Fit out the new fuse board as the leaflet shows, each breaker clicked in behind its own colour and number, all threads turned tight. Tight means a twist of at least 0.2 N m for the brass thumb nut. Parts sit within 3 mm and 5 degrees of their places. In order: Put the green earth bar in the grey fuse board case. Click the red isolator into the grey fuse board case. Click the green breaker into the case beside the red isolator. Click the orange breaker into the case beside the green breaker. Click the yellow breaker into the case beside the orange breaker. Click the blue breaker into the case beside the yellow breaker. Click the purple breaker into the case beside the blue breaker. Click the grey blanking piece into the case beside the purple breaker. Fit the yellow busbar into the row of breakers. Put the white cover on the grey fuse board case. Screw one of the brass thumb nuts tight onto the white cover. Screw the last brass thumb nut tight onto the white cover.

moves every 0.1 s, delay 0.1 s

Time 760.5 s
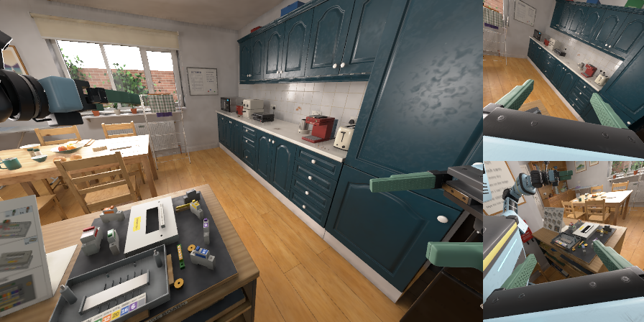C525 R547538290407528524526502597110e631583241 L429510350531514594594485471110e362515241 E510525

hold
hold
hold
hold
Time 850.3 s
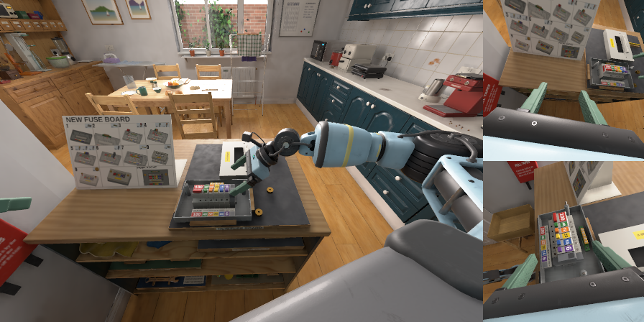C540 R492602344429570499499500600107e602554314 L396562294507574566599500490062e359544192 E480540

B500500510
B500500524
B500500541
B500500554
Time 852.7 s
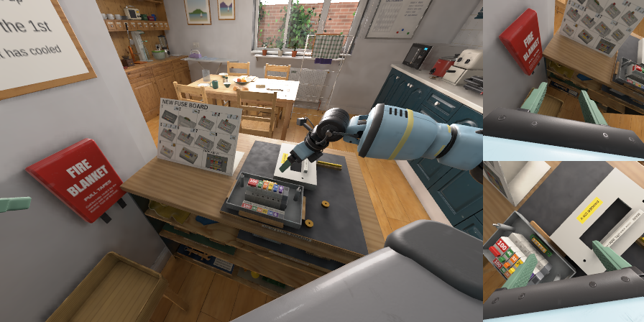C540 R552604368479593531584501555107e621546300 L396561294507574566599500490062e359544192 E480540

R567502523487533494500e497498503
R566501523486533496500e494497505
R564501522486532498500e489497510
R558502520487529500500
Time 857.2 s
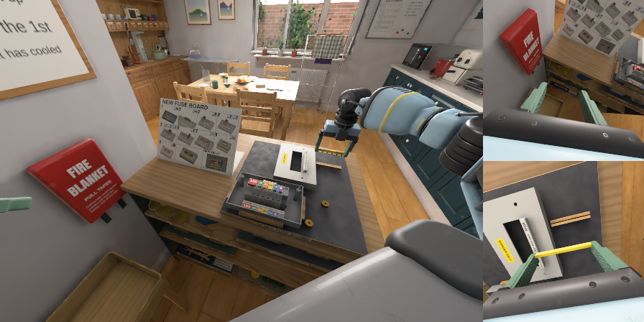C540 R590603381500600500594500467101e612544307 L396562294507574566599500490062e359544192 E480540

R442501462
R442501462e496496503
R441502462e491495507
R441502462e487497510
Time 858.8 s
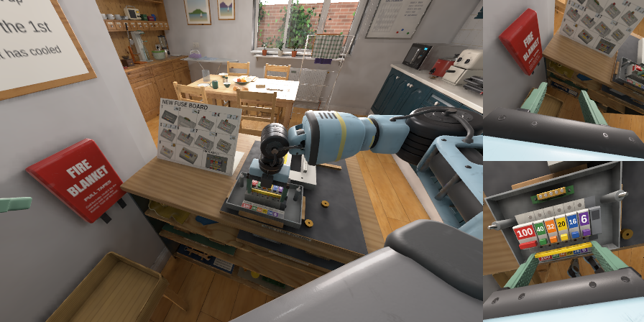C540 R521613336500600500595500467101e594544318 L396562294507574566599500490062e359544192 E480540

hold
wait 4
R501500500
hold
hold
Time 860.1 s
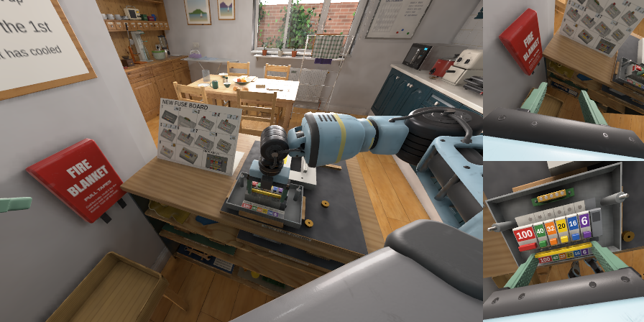C540 R521614337502600505594500467101e594544318 L396562294507574566599500490062e359544192 E480540

R500509500
R500510500
hold
hold
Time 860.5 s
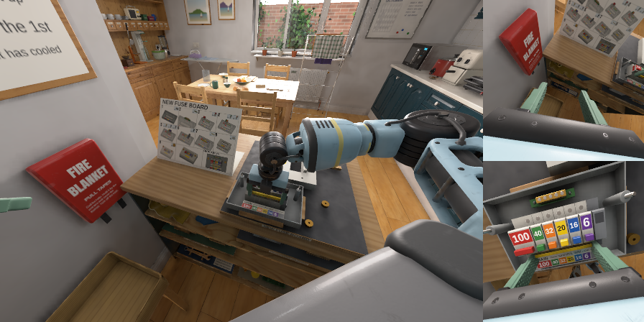C540 R521618337502600507594500467101e593546318 L396562294507574566599500490062e359544192 E480540

hold
R500501500500500500510
R500498500
R500488500
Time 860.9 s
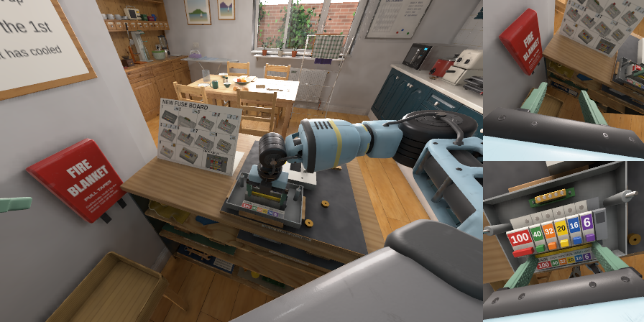C540 R521618337503600507594500467102e593546319 L396562294507574566599500490062e359544192 E480540

R501477501
R508470508e509485495
R517470517499500501500e515485492
R529480529
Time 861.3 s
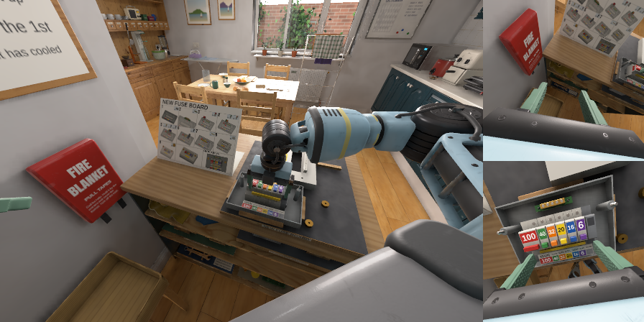C540 R524608340502600507594500467110e595542318 L396562294507574566599500490062e359545192 E480540

R538494538498500500500
R543500543
R543501543499500501500
R543501543499500501500
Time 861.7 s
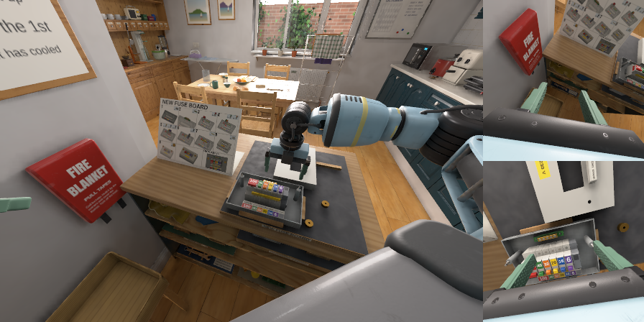C540 R541605356502600504594500467110e603541313 L396562294507574566599500490062e359544192 E480540

R543501543499500500500e503501498
R543501543499500500500e498500501
R542500543e494502504
R539501540499500500500e488504508
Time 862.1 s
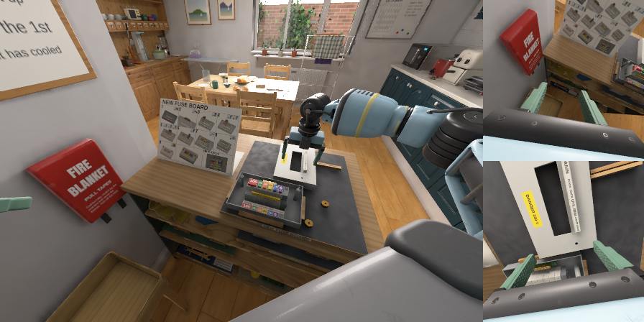C540 R557605372500600502594500467110e605542312 L396562294507574567599500490062e359545192 E480540

R534501536e485503508
R524504525500499500500
R514507515
R506506507
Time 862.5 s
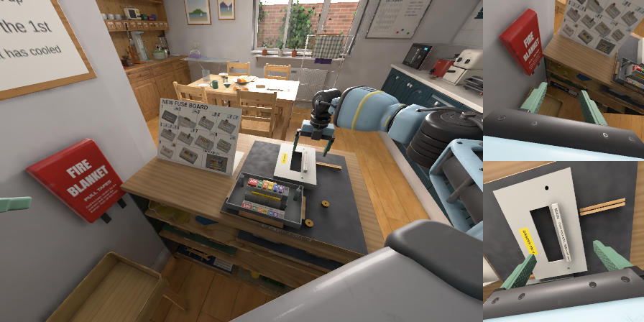C540 R573606387500600500594500467110e600544315 L396562294507574567599500490062e359544192 E480540

R502503503
hold
hold
hold
R499511501500500499460
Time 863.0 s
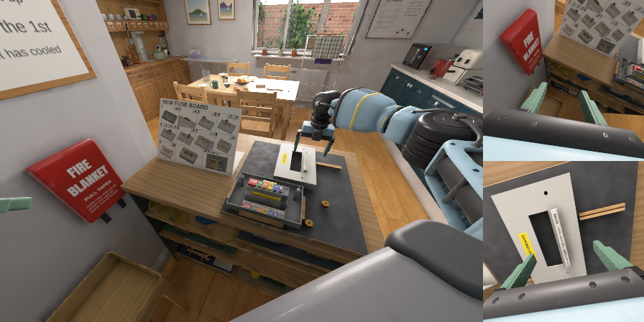C540 R574608389500600500595500467110e598545316 L396562294507574566599500490062e359544192 E480540

R499522502500500499460
R499525501499499499460
R499520501500500500460
R500517500500500500460
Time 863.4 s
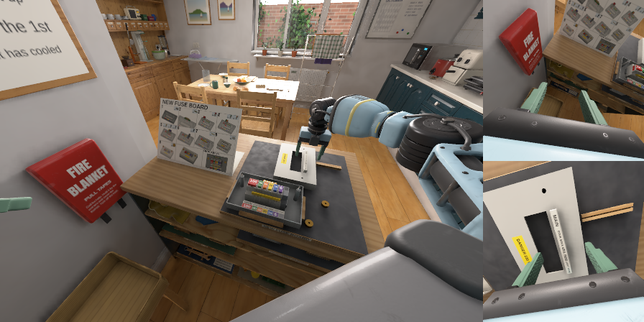C540 R574615389501600499595499468074e596548317 L396562294507574566599500490062e359544192 E480540

R500513500500500500472
R500507500
R500502500
hold
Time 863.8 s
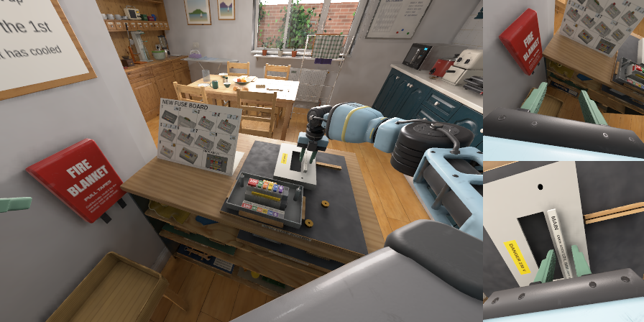C540 R574620389501600499595499468032e596551317 L396562294507574566599500490062e359544192 E480540

hold
R500500500500500500468
hold
hold
hold
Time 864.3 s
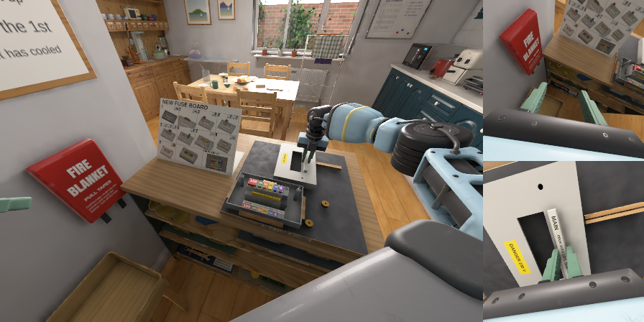C540 R574621389501600500595499468013e596551317 L396562294507574566599500490062e359544192 E480540

R500498500
R500488500
R500474500
R499460500
R498453498500499500500
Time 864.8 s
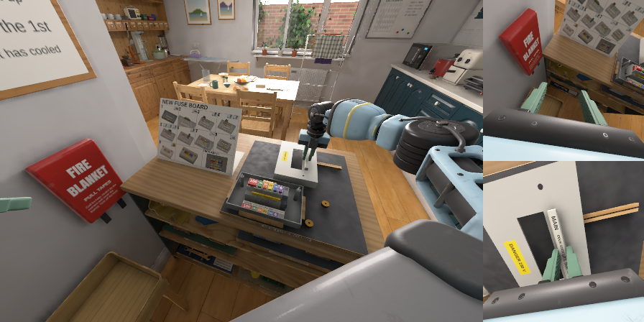C540 R574615389501600500595499468013e596549317 L396562294507574566599500490062e359544192 E480540

R493455494500497500500
R486464489500492500500
R480479486500482500500
R477492483500473501500
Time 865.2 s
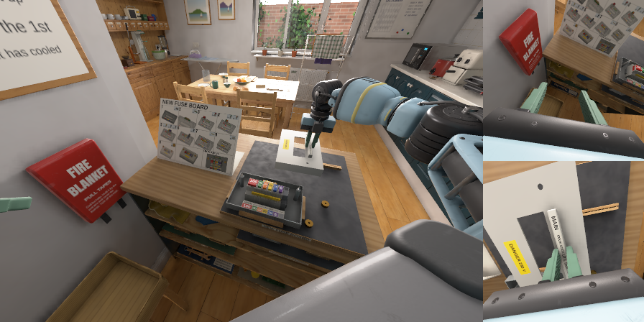C540 R571597387502600500596498474013e599541316 L396562294507574566599500490062e359544192 E480540

R473500479500469501500e507496496
R469501476500469501500
R467500475500469500500
R467500475500469500500
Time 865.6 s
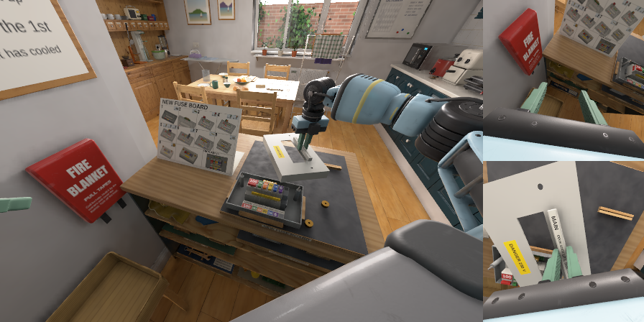C540 R559595378501600500598499518013e601539314 L396562294507574566599500490062e359544192 E480540

R467500475500469501500
R468500475499469501500
R468500475499469500500
R467500476500469500500
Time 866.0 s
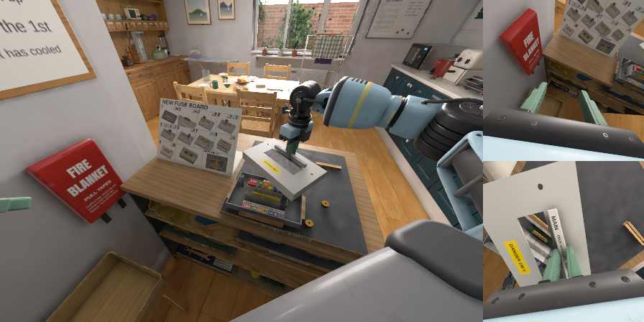C540 R544596367500600500579499562013e600539314 L396562294507574566599500490062e359544192 E480540

R470500478500469501500e491497504
R475502481499471501500e491497504
R481511485499480500500
R485520488500490500500
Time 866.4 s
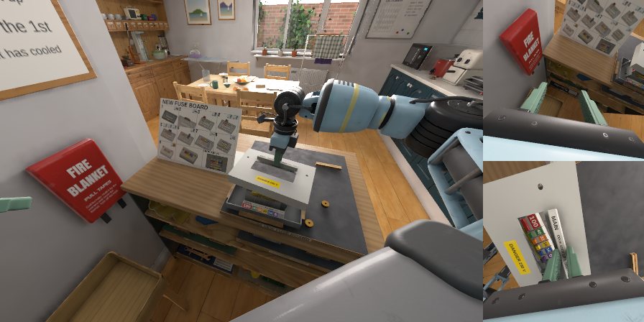C540 R531596358500600500541500591013e596538317 L396562294507574566599500490062e359544192 E480540

R491521493
R497518498
R500511500499500500500
R501505500
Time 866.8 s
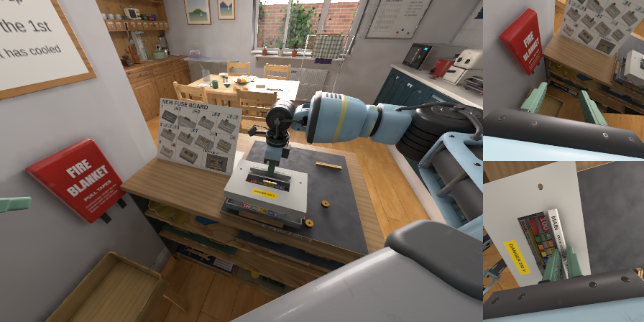C540 R527605354500600500533500594013e594542318 L396562294507574566599500490062e359544192 E480540

hold
R500500500
hold
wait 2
R502503501
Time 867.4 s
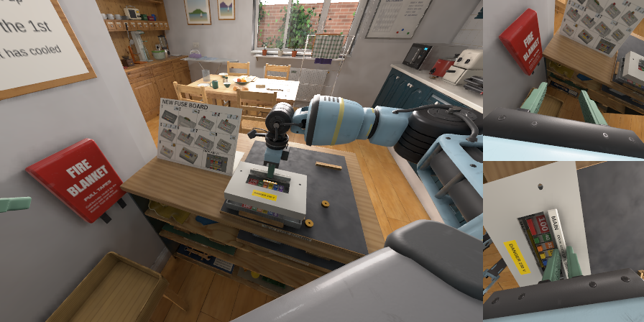C540 R527606354500600500533500594013e594543318 L396562294507574566599500490062e359544192 E480540

R503507501
R502509501500501500500
R501509500
R500511500
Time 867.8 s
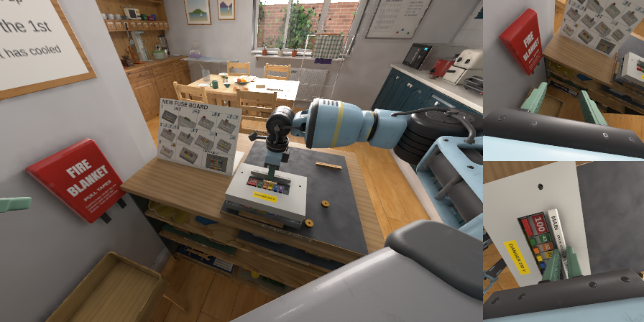C540 R528610355500600500534500594013e594544318 L396562294507574566599500490062e359544192 E480540

R500511500
R500507500
hold
hold
hold
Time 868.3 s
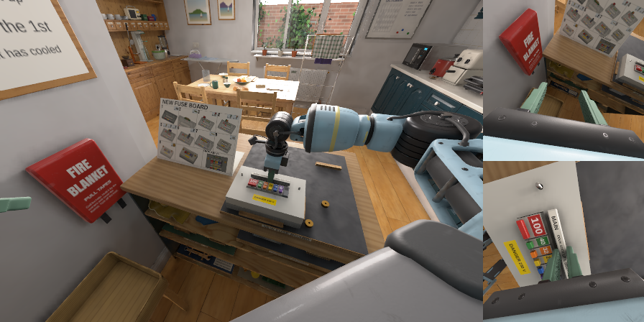C540 R528613355500600500534500594013e594546318 L396562294507574566599500490062e359544192 E480540

R500501499500500500510
R500498499500500500504
R500486499
R502474497500498500500
R513472495500490500500
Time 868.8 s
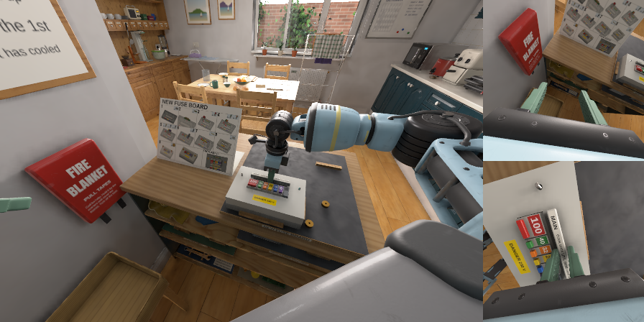C540 R528611355501600500534500594017e594545318 L396562294507575566599500490062e359544192 E480540

R527479490500480500500
R544490485500468500500e540496477
R557500480500458500500e549501468
R562505478500454500500
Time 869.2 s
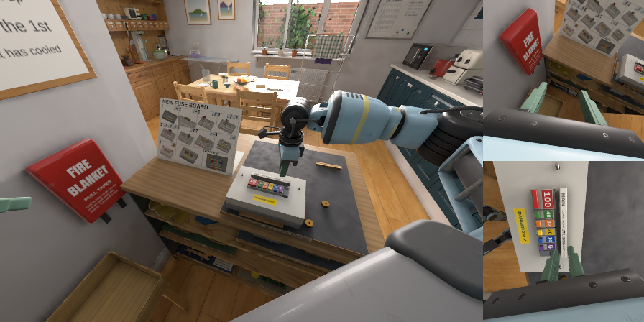C540 R539602351500600501504499600017e606542312 L396562294507574566599500490062e359544192 E480540

R561506478500455499500
R559504479500456499500
R554505480499459499500
R538507486500471500500
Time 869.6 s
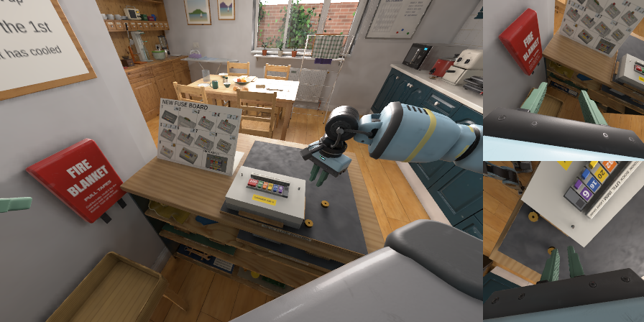C540 R566604341500600501440499580017e626546293 L396562294507574566599500490062e359544192 E480540

R520509493500484500500
R508508498
R502504500499498499500
hold
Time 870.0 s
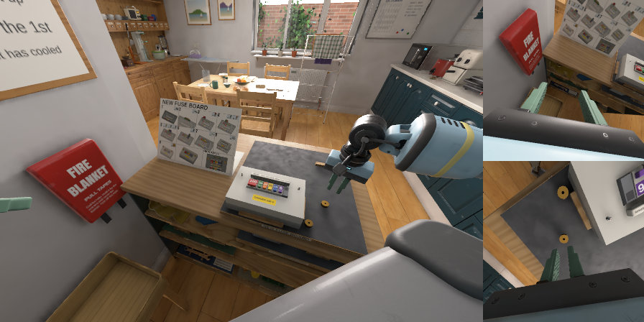C540 R577607337500600500420500560017e633548284 L396562294507574566599500490062e359544192 E480540

R500500500500500500500
hold
hold
hold
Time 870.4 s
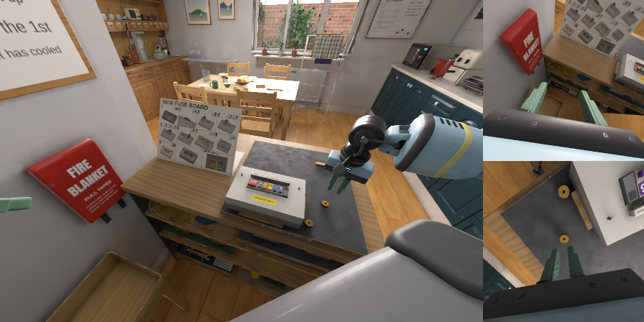C540 R577608337500600500419500559017e633548284 L396562294507574566599500490062e359544192 E480540

R500512503500500500527
R501525505
R501533504
R500536501
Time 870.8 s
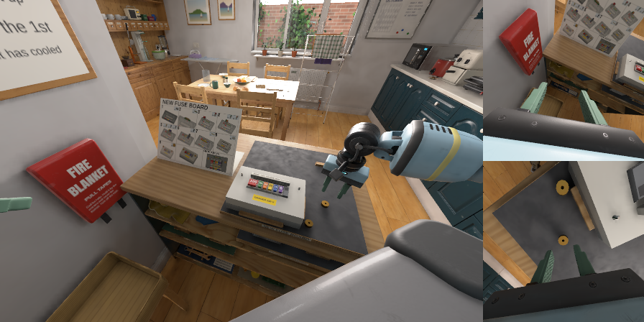C540 R578615338500600500419500559044e632549285 L396562294507574566599500490062e359544192 E480540

R500533500
R500526500
R500519500
R500514500
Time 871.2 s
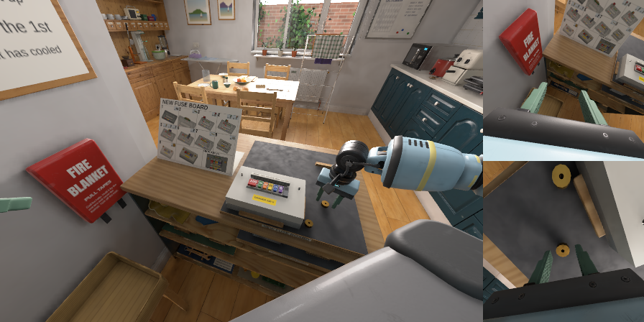C540 R578628338500600500419500559044e631551287 L396562294507574566599500490062e359544192 E480540

R500508500
R500502500
hold
hold
R500500500500500500460
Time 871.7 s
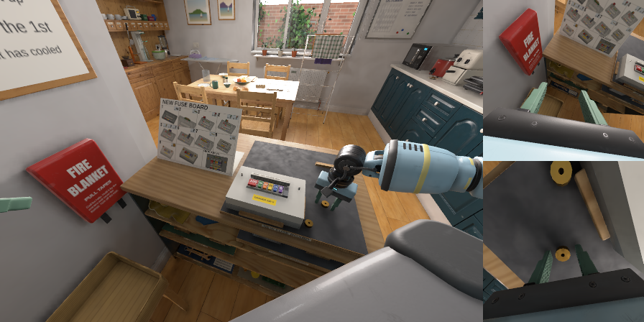C540 R578631338500600500419500559044e631552288 L396562294507574566599500490062e359544192 E480540

R500500500500500500460
R500500500500500500460
hold
hold
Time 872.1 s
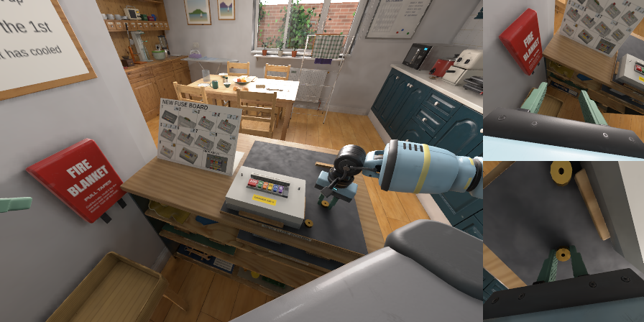C540 R578631338500600500419500559025e631552288 L396562294507574566599500490062e359544192 E480540

hold
R500494500
R500483500
R500469500
R500458500
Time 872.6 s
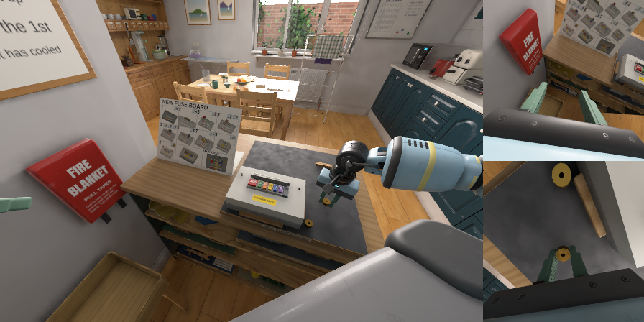C540 R578626338500600500419500559024e631551287 L396562294507574566599500490062e359544192 E480540

R496456501500496500500e502490498
R489461503500489500500e496490506
R480472505500477500500e490491515
R471487508500463500500
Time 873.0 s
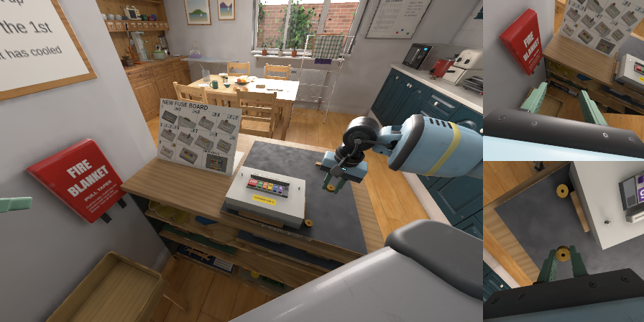C540 R574608339500600500413500549024e631548287 L396562294507574567599500490062e359545192 E480540

R465497510500454499500
R463500510501451500500
R466502509501452500500
R472501508500453500500e480496520
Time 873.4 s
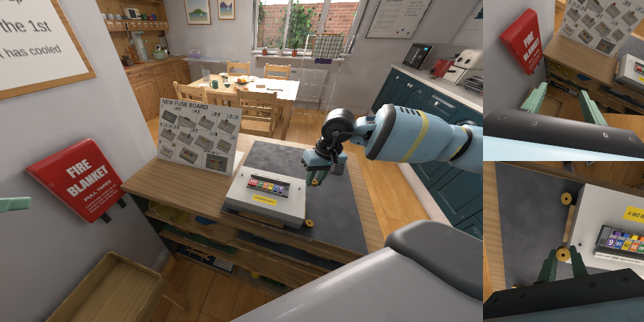C540 R560606343500600500402500482024e623545297 L396562294507574566599500490062e359544192 E480540

R478503506500464500500e484497515
R483505505500481500500e486499512
R488506503500493500500
R494504501
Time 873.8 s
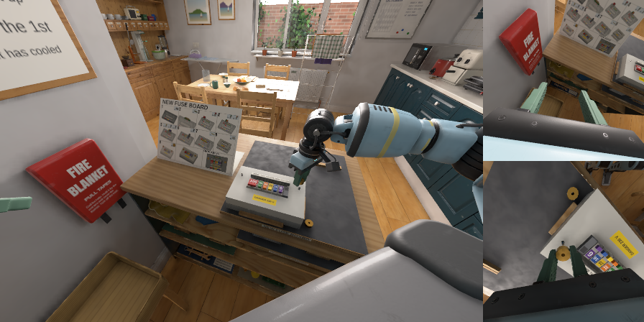C540 R550608346500600500419500442024e615545305 L396562294507574566599500490062e359545192 E480540

R498502500
hold
hold
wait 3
R504503498
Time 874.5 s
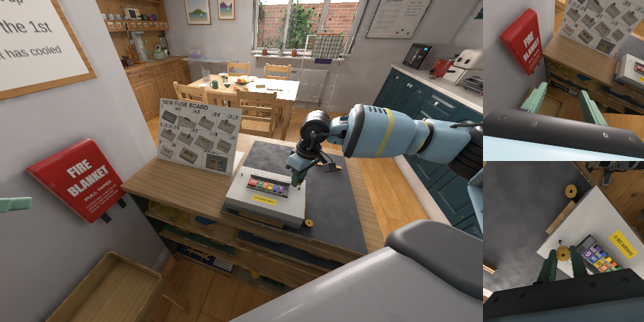C540 R549609346500600500419500441024e614545306 L396562294507574566599500490062e359544192 E480540

R508505495
R507507496
R503507498
R500508499
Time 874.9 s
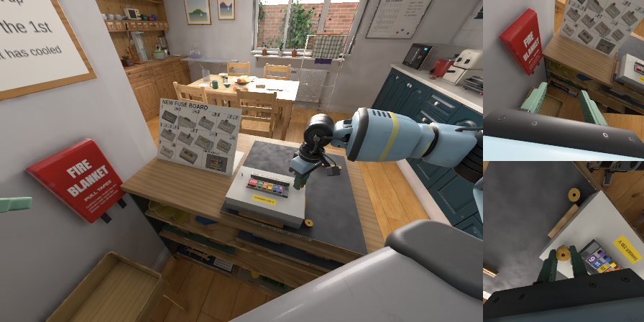C540 R551611345500600500419500441024e616546304 L396562294507574566599500490062e359544192 E480540

R500508500
R500505500
hold
hold
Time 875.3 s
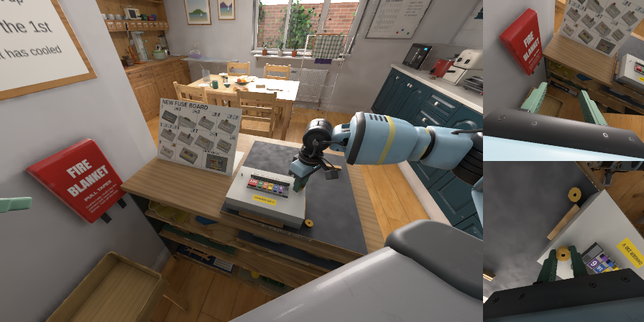C540 R552614344500600500419500441025e616547304 L396562294507574566599500490062e359544192 E480540

R500500500500524500500
R500501500500547500500
R500501500500555500500e499498501
R500501500500553500500
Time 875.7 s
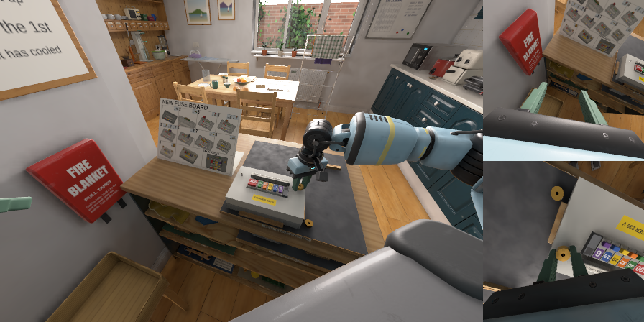C540 R552614345500600500401500483024e616547304 L396562294507574566599500490062e359544192 E480540

R499501500500541500500
R499501500499527500500
R498501500499520500500
R498501500500518500500
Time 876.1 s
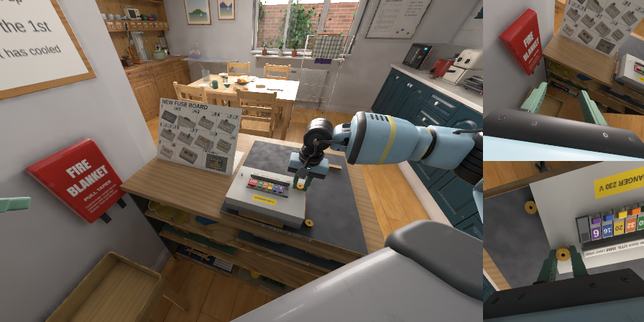C540 R552613344500600500407501538024e616547304 L396561294507574566599500490062e359544192 E480540

R498501500500518500500
R498501500500521500500
R498501500500534500500e500498500
R498501500500548500500
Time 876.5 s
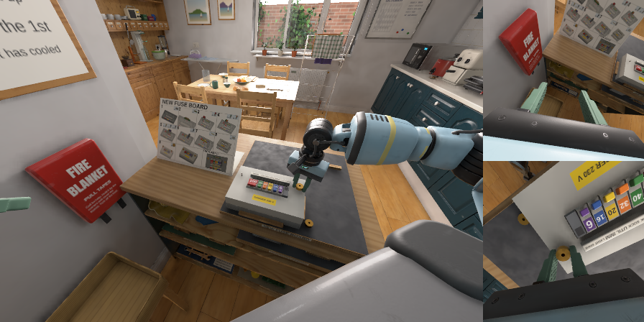C540 R552613344501600500420501560024e616547304 L396561294507574566599500490062e359544192 E480540

R498501500500555500500
R498501500500556500500
R497501501500556501500e499498501
R497501501500556501500
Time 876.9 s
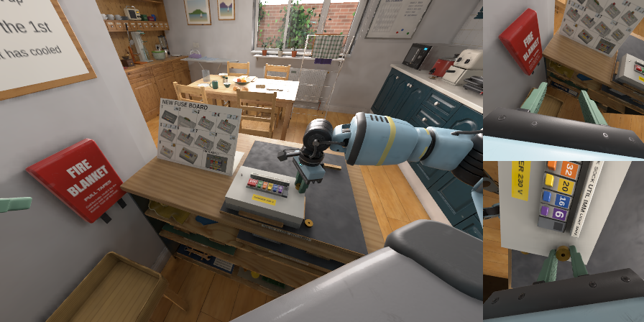C540 R552614344501600500486500599024e616547304 L396562294507574566599500490062e359544192 E480540

R497501502500556501500
R497501502500556501500
R497500502500556501500e498499501
R497500503500556501500
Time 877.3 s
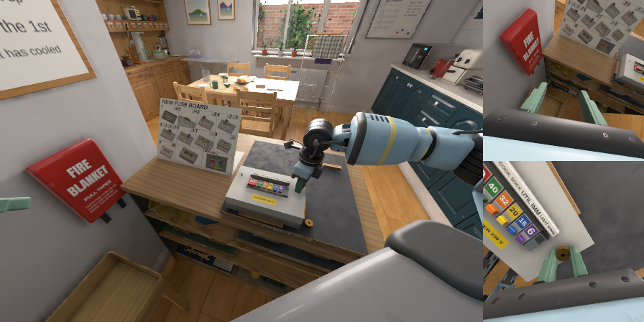C540 R552613344501600500573500568024e616547304 L396561294507574566599500490062e359544192 E480540

R498500503500556501500
R498500502500557501500
R498500503500556501500e499498501
R498500503500556501500
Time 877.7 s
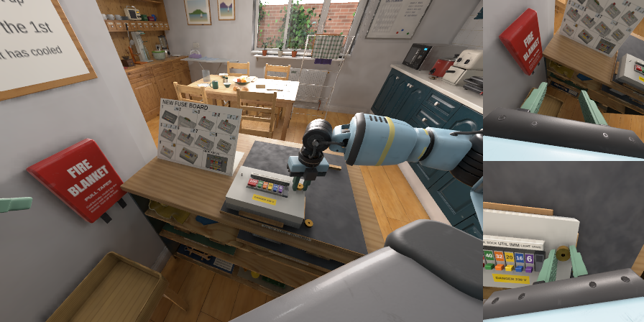C540 R552614344501600499599499489024e616548304 L396562294507574566599500490062e359545192 E480540

R499500503501557500500
R499500503500557500500
R500500503500556500500e500499500
R500500502501556500500
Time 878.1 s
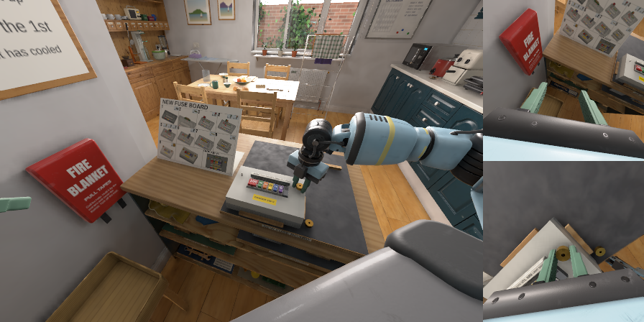C540 R552614344500600499557499418024e616547304 L396562294507574566599500490062e359544192 E480540

R500500502500556500500
R501500502500552500500
R501500501500533500500e500498500
hold
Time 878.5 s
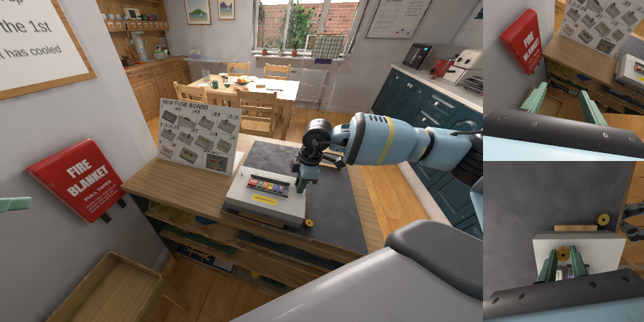C540 R551614344500600500483500401024e616548304 L396562294507574566599500490062e359544192 E480540

hold
R501500500500500500500
hold
R501500500500499500510
R501500500500493500500
